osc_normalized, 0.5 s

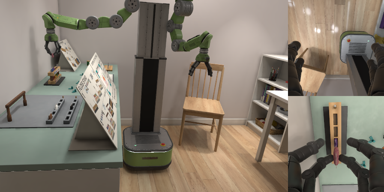R 49 -791 228, -11 0 -99, -2 100 0, 40, tips 18 -28 147, 18 28 147, -18 12 147, -18 -12 147. L 348 293 166, 0 0 -100, 0 -100 0, 126, tips 18 74 147, 18 -74 147, -18 -74 147, -18 74 147. Base. Camera 1794 -321 502, -93 14 -33, 13 99 6

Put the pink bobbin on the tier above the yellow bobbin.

[0.005, 0.001, 0.000, 0.000, 0.000, 0.000, 0.37, 0.000, 0.000, 0.000, 0.000, 0.000, 0.000, 0.000, 0.000, 0.000, 0.000, 0.000, 0.000, 0.004, 0.000, -0.002, 0.000, 0.000, 0.000, -1.00, 0.000, 0.000, 0.000, 0.000, 0.000, 0.000, 0.000, 0.000, 0.000, 0.000, 0.000, 0.000, -0.253, -0.004, -0.001]
